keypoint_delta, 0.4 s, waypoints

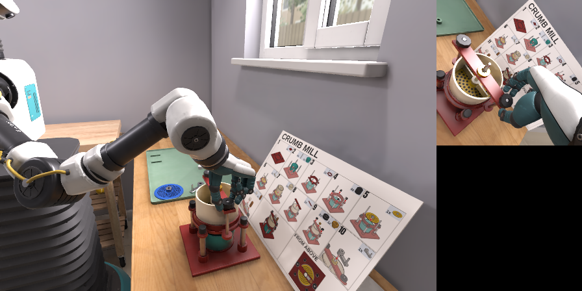R 24 300 438, 0 100 -1, 73 0 69, 32, tips 15 23 124, 24 71 126, 6 70 125, -10 40 65, -21 39 59. Base. Camera 490, 0 36 93, 100 -1 0

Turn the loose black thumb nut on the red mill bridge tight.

R500499499500501496499501509t500500500i500500500m500499500r500500500l500500501 B500500500
